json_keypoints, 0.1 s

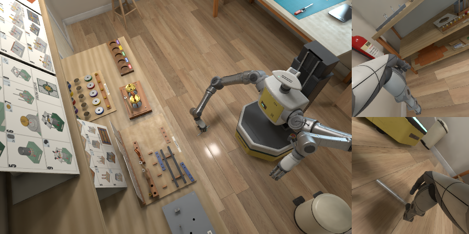R 525 -305 47, 12 6 -99, -33 94 2, 17, tips 16 27 122, 18 72 124, 7 47 80, -11 44 71. L 424 440 736, 0 0 -100, -97 -26 0, 104, tips 9 10 133, 25 -112 135, 6 -113 136, -11 -113 131. Base. Camera 1047 618 2061, -15 -50 -85, -91 41 -8
{"right": {"points": [510.5, -312.8, 165.5, 531.4, -322.6, 46.3, 519.4, -288.0, 47.0], "thumb": [15.8, 26.7, 122.2], "index": [18.1, 71.9, 123.5], "middle": [6.8, 47.0, 79.8], "ring": [-10.7, 43.7, 71.1]}, "left": {"points": [424.3, 440.2, 855.6, 364.4, 423.9, 735.7, 483.8, 456.2, 735.5], "thumb": [8.7, 10.3, 133.0], "index": [25.4, -112.0, 135.0], "middle": [6.3, -113.1, 135.5], "ring": [-11.4, -113.1, 131.2]}, "base": [0.0, 0.0, 0.000]}

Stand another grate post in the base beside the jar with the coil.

{"right": {"points": [509.0, -311.2, 164.0, 527.3, -320.8, 44.7, 516.9, -290.1, 45.0], "thumb": [16.8, 30.7, 122.2], "index": [18.3, 70.4, 123.6], "ring": [-10.7, 43.6, 71.2]}, "left": {"points": [424.3, 440.3, 855.6, 364.5, 423.9, 735.8, 483.7, 456.2, 735.5], "thumb": [9.2, 9.6, 133.8], "index": [25.3, -111.7, 134.8], "middle": [6.9, -112.4, 134.7], "ring": [-11.4, -113.3, 131.1]}, "base": [-0.1, -0.1, 0.000]}
